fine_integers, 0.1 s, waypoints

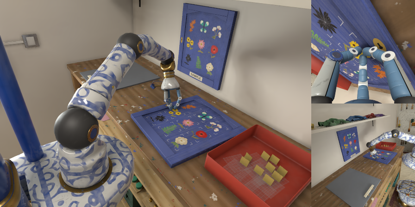R 565 179 33, -12 -43 -90, 96 19 -22, 5, tips 0 -12 147, 7 3 145, -10 6 147. Base. Camera -29 -462 593, 51 68 -53, 81 -59 3
56539,17862,3295,17891,22852,-6247,483,0,-1151,14692,709,329,14529,-1039,583,14674,0,0,0

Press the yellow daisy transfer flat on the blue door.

57038,17808,2799,17852,22917,-6239,2007,0,-1126,14681,2297,1938,15223,-1082,588,14674,19,0,2
